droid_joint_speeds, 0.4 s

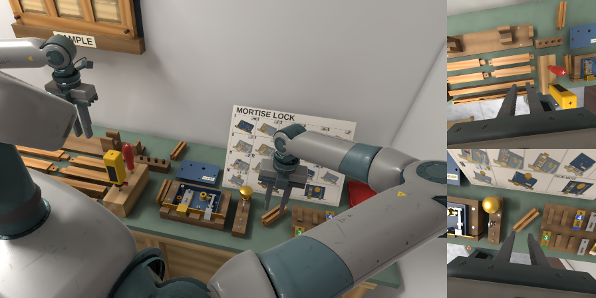R joints 106 41 -117 109 97 -71 48, 572 -222 97, -1 0 -100, 28 -96 0, 35. L joints 130 72 -117 129 -74 92 70, 426 385 231, -1 0 -100, 28 -96 0, 24. Torso joints 688. Base. Camera -41 -332 805, 69 34 -64, 47 -88 5

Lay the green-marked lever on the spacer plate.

[-0.16, 0.25, -0.06, -0.18, -0.13, 0.07, -0.38, 0.73, -0.01, 0.00, -0.01, 0.00, -0.01, -0.01, 0.00, 0.81, 0.004, 0.000, 0.000, 0.000]
